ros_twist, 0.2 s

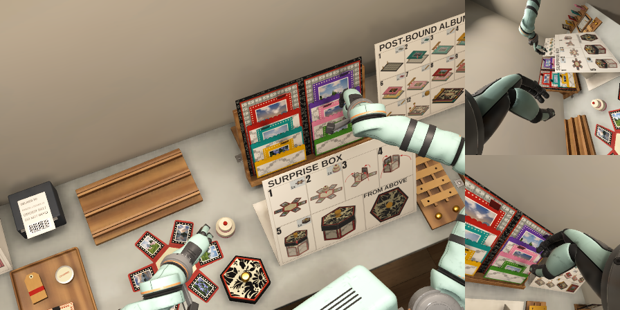R 607 -296 303, 10 -1 -99, 92 -39 10, 25, tips 12 21 104, 20 58 105, 5 58 105. L 417 168 350, 43 -9 -90, -43 86 -29, 21, tips 12 -22 104, 20 -56 106, 5 -56 105. Base. Camera 11 247 1676, 39 -16 -91, -38 -93 0

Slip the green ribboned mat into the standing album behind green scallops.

finished: true
